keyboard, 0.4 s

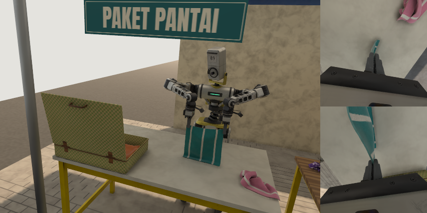R 235 566 1481, -1 100 -1, -32 -1 -95, 3. L 468 565 1402, -1 100 0, -32 -1 -95, 3. Base. Camera 808, 2 28 96, 100 -6 0

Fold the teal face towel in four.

R> d13 f4 w37 x3 L> d13 f5 w38 z2
